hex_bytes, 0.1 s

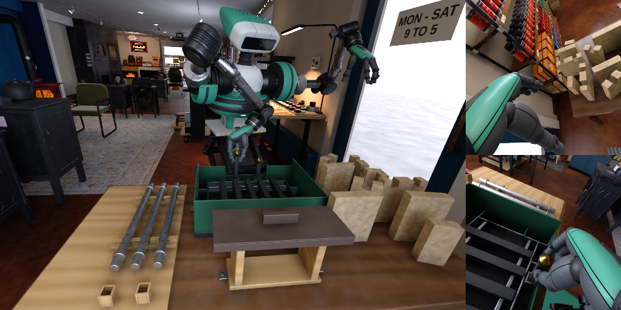R 28 330 757, 1 94 -33, -100 -2 -9, 3, tips 15 33 124, 16 59 126, 7 45 63, -10 42 56, -22 41 51. L 511 30 934, 1 100 0, -41 0 91, 96, tips 15 12 123, 21 -106 124, 4 -106 125, -13 -107 122, -28 -104 102. Base. Camera 455, 2 38 92, 100 -4 0

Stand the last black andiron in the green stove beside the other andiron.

7F87FD81F800800800FFF800800800800800800800800800800800800800800800800800800800800800000800800800800800800800800800800800800800800800800800800
